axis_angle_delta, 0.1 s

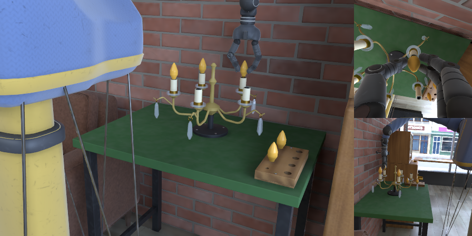R 851 -172 259, 0 0 -100, 27 -96 0, 26, tips 0 -25 176, 15 23 178, -15 24 178. Base. Camera -544 -728 520, 80 51 -32, 54 -84 2

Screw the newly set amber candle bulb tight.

position: 0.1 0.0 0.0; rotation: 0.00 0.00 -1.00 13.5; gripper: 2.2; thumb: 0.0 -0.1 0.0; index: 0.0 -0.3 0.0; middle: 0.0 -0.3 0.0
base: 0.0 0.0 0.0
